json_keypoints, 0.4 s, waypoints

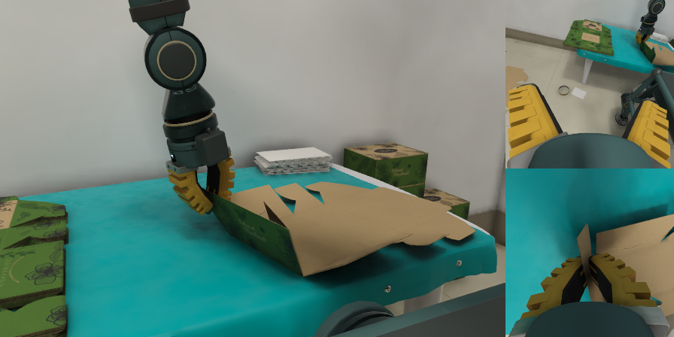R 118 -551 400, -20 -5 -98, -95 -22 21, 0. L 463 58 572, -2 -92 -39, -100 0 5, 87. Camera 277 -23 604, -38 -88 -28, -92 39 -1
{"right": {"points": [142.7, -545.7, 517.5, 127.9, -549.2, 398.1, 108.8, -553.6, 402.3]}, "left": {"points": [465.2, 168.3, 619.1, 409.6, 57.9, 574.8, 516.4, 58.0, 569.4]}}

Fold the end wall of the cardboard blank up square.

{"right": {"points": [104.2, -557.1, 521.8, 117.4, -553.6, 402.1, 97.9, -558.2, 401.5]}, "left": {"points": [465.0, 168.3, 619.3, 409.4, 57.8, 575.0, 516.2, 58.0, 569.6]}}
